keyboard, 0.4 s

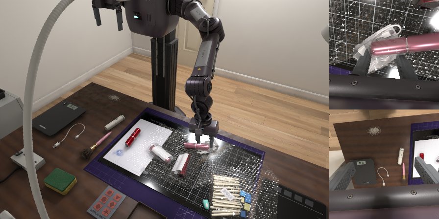R -236 299 941, 0 100 0, 87 0 -50, 110. L 182 687 611, 18 98 -6, -90 18 39, 45. Camera 716, 1 63 77, 100 -1 0

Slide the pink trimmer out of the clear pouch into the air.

R> d1 L> d1 x1
